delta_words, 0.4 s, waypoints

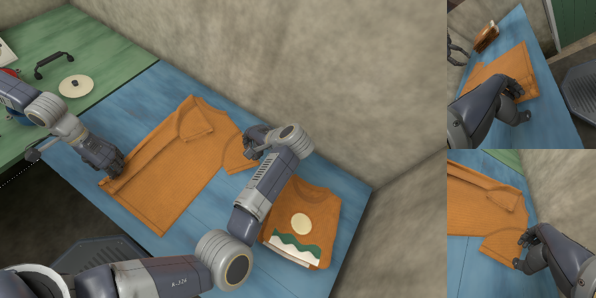R 161 678 426, 0 100 0, -39 0 92, 31, tips 15 23 124, 21 70 125, 4 70 125, -13 71 122, -28 73 109. L -286 723 351, -7 100 2, -93 -7 37, 38, tips 15 -20 124, 21 -73 125, 4 -73 126, -13 -74 122, -27 -75 109. Base. Camera 1531, 9 84 53, 99 -11 0

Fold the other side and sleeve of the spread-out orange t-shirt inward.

R right 0 open 1t500500500i500500500m500499500r500500500l500500500 L right 52 down 1 near 46 cw 1 close 1t500500500i500500500r500500500l500500500
